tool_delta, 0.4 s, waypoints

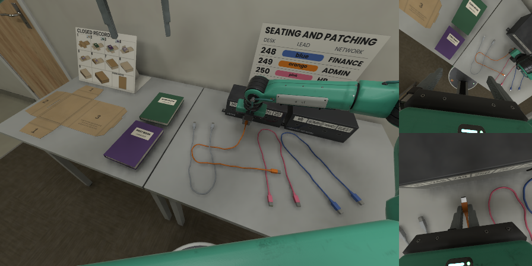R 212 529 535, 8 97 24, 94 1 -33, 13. L -134 130 427, 0 100 0, 99 0 12, 110. Base. Camera 583, 0 75 66, 100 0 0

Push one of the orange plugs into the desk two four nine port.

R508501503500501500487 L500500500500500500500 B500500500
